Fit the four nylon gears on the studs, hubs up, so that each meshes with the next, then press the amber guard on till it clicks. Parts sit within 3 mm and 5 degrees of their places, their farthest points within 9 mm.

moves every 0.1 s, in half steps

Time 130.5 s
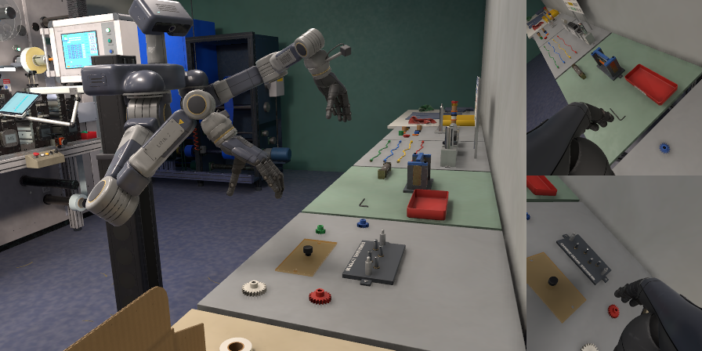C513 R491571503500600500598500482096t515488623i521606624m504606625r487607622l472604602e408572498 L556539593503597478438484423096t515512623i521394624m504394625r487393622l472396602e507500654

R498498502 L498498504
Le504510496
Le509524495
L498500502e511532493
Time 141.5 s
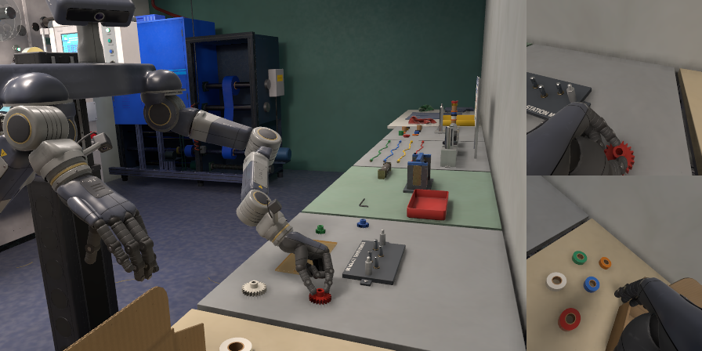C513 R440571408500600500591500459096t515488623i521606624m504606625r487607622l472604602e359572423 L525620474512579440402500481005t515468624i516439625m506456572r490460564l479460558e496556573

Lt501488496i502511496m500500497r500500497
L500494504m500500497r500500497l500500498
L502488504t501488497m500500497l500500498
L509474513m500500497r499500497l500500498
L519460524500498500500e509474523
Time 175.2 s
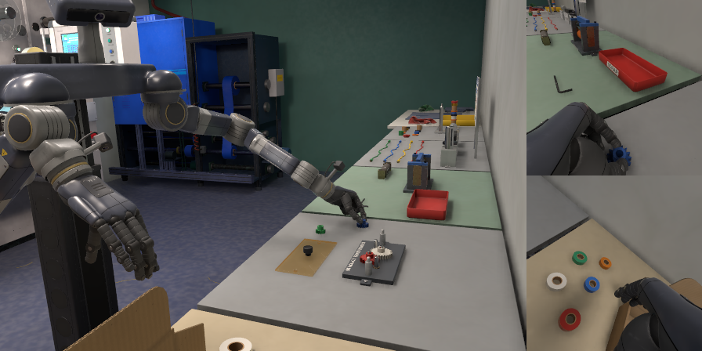C513 R441571409500600500591500459096t515488623i521606624m504606625r487607622l472604602e359572423 L573620586550579464442500419007t515471624i516442625m506456571r490460563l479461557e476550628

L498472484m500500497r500500497l500500498
L496456467500498500500m500500497r500500497l500500498e515478494
L494444443500494500500e530474479
L493442419500490500500m500500497r500499498l500499498e540482464
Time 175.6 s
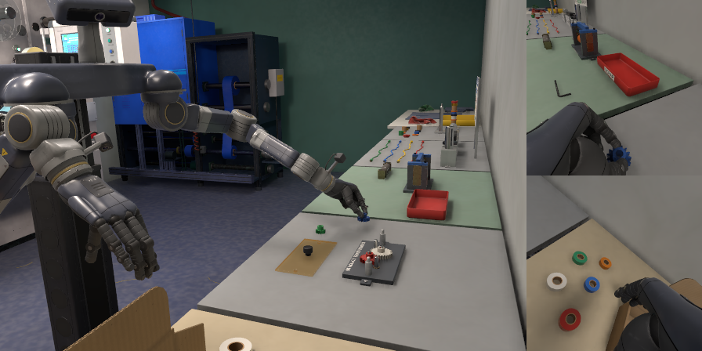C513 R441571409500600500591500459096t515488623i521606624m504606625r487607622l472604602e359572423 L572611579551579465443500418007t515471624i516443625m506456567r491460559l479460554e479546626

L493450403500490500500e550492445
L494458395500488500500m500500497r499499498l500499498e554496432
L492468392500488500500e555500418
L490478390500488498500e550506409
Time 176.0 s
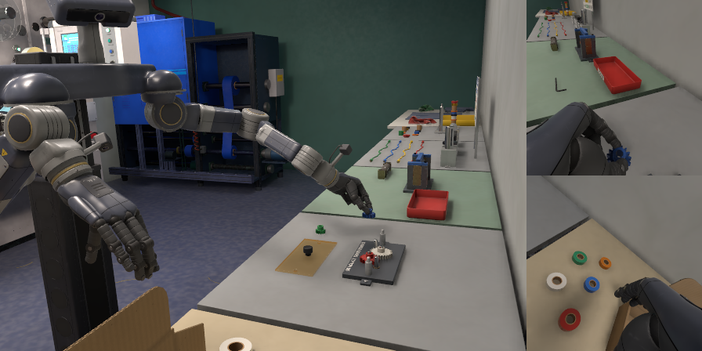C513 R441571409500600500591500459096t515488623i521606624m504606625r487607622l472604602e359572423 L571603560553579469450500414007t515471624i516443625m507456564r490459557l478459552e490545612

L492496392500488498500m500499499r500498499l500499499e543512402
L493512401500490500500e535514399
L493524423500494500500
L494532449500496500500
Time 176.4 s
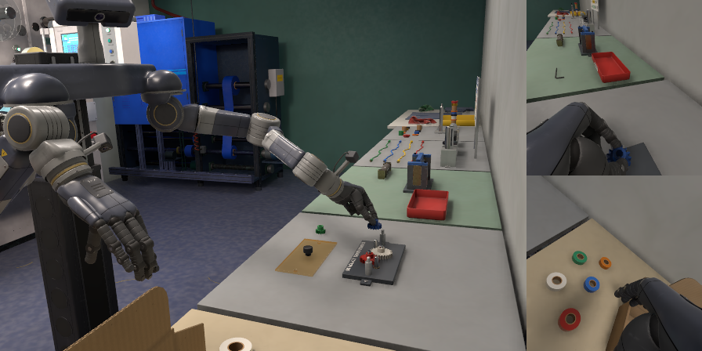C513 R441572408500600500591500459096t515488623i521606624m504606625r487607622l472604602e359572423 L569604535556579474457500410007t515471624i516443625m507455563r490458556l478458551e497548593

L497526473
L497514492
L498504500
hold
